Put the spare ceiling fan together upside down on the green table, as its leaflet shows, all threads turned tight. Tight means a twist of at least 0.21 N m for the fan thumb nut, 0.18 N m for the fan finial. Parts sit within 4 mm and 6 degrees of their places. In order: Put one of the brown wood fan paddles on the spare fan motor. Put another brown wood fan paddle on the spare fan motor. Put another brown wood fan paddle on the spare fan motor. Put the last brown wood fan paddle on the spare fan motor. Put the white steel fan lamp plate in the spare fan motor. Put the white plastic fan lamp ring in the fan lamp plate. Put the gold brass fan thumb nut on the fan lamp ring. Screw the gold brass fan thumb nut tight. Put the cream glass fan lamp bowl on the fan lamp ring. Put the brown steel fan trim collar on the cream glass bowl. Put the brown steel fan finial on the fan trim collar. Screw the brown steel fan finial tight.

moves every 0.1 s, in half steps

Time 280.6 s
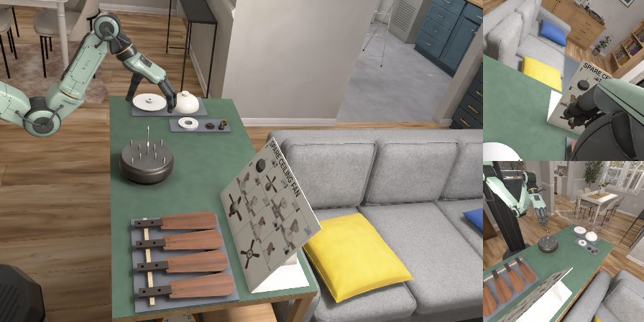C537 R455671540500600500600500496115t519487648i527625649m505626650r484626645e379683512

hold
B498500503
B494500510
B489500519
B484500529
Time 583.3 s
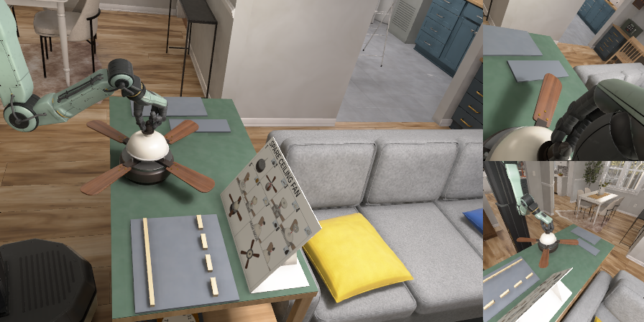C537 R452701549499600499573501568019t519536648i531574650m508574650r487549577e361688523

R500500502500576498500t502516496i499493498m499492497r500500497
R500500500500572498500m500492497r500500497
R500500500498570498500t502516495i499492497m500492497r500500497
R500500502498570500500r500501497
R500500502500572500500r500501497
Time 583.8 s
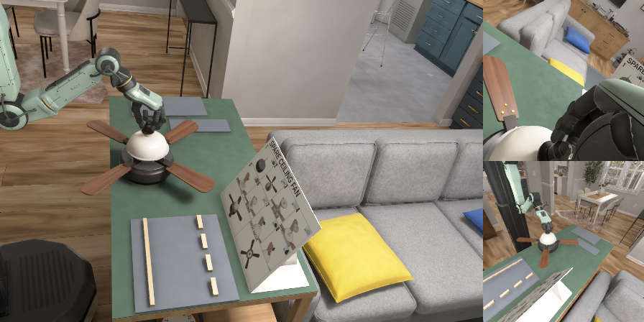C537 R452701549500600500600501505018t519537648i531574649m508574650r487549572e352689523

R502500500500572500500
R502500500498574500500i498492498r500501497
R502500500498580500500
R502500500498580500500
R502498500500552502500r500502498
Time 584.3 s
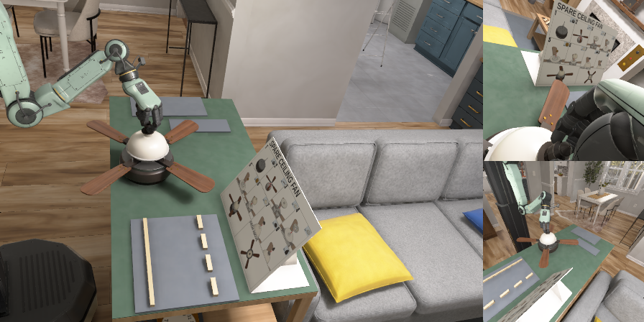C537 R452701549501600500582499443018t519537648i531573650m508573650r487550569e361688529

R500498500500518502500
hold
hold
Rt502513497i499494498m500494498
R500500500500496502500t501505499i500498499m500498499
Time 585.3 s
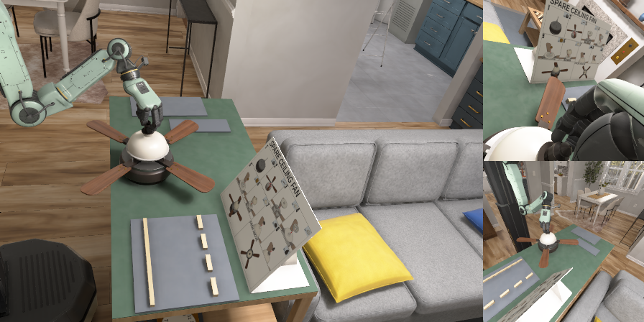C537 R452701549500600499580500440022t520534648i531575650m508575650r487552567e360688529

R500500500500432500500t500494500i500507500m500507500r500499503
R498500498500424500500t500494500r500497507
R498500498502426500500t500497500r500497508
R500500500502428500500r500498508
R500500500500428498500t500501500r500499506
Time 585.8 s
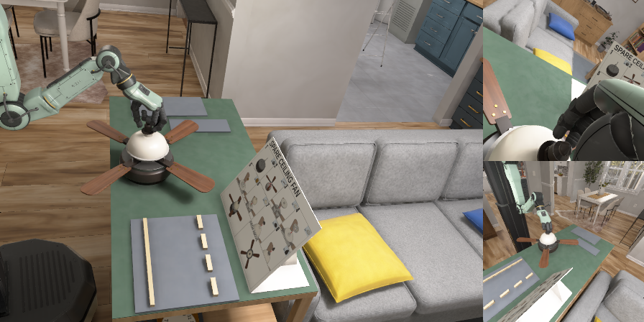C537 R452701549499600499600501504034t519529648i531582650m508582650r487549576e352689524

R500500500502428498500
R500500500502428500500
R500500498500426500500
R500500498500424500500
R502500500502422502500
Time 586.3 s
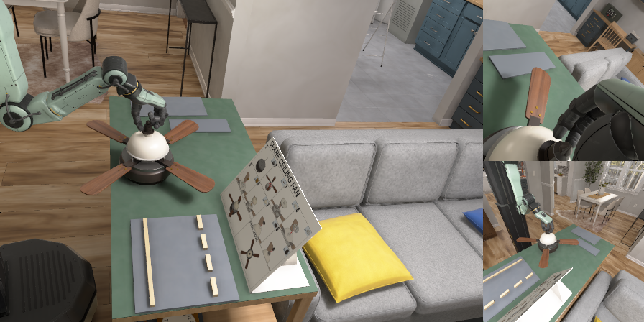C537 R452701549501600499574500568034t519529648i531582650m508582650r487548579e359688523

R502500500501416504500
R500500498500420502500
R500498498500452502500
R500498500502484502500
hold
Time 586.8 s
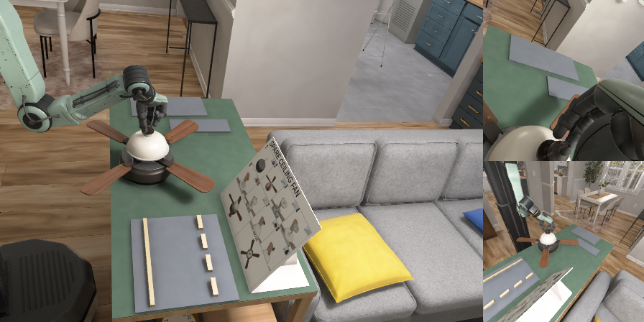C537 R452701549500600500528500596034t519530648i531582650m508582650r487548579e374686521

hold
hold
Rt500499500
Rt500503500i500496500m501496500
R500500500500502500500t500504500i500495500m501495500
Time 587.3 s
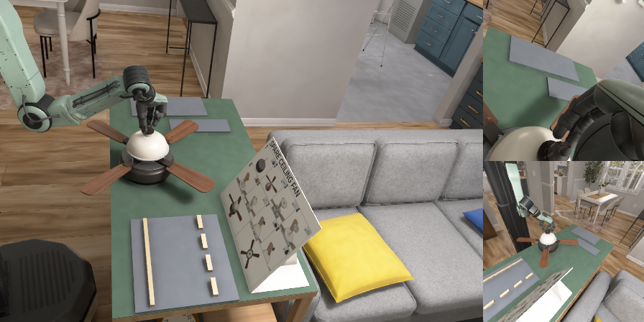C537 R452701549500600500529500596033t520530648i531581650m508581650r487548579e374686521

R498500500500504500500i500495500m500495500
Rt500503500i500495500m500495500
R500500500500504500500t500503500i500495500m500495500
R502500500500506500500i500495500m500499500
R500500500500508500500t500503500i499500500
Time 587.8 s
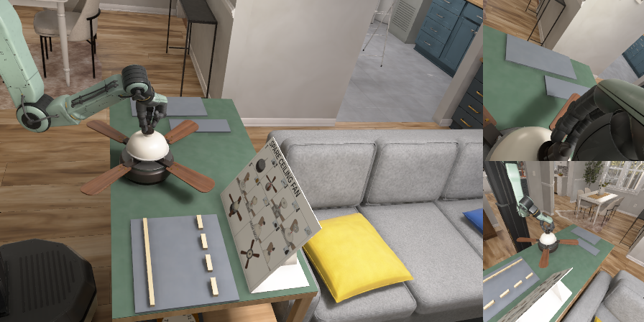C537 R452701549500600500532500595022t520534648i531575650m508575650r487548579e373686522

R498500500500516500500t500505499i499497499m500496498
R500500500498544500500t501510497i499495498m500493497r500500497
R500500500498574500500i499494498r500500496
R498500500500584498500t502511497i499493498m499494498
R498500500500580498500t502513497m499494498r500500497
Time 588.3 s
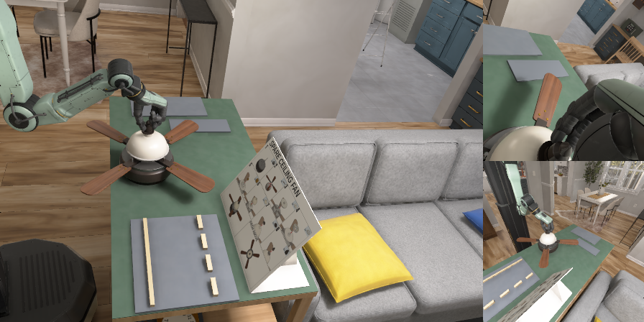C537 R452701549499600500573501568019t519536648i531574650m508574649r487548576e360688523

R500500500500574498500t502515496i498492497m499493497r500500497
R500500500498572498500i498491497m500492497r500500497
R500500500498572500500t503516495m500491497r500501497
R500500500500570500500r500501497
R500500500500570498500r500501497
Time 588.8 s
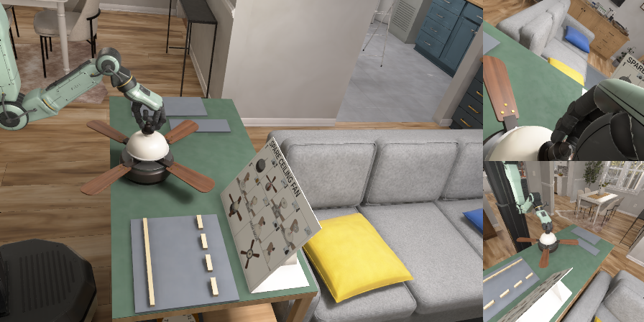C537 R452701549499600500600501505018t519536648i531573650m508573650r487549571e352689523

R500500500498572500500
R500500500498574500500m500492497r500501498
R500500500500580500500
R500498500500580500500
R500498500500552502500t502516496i498491497r500502499
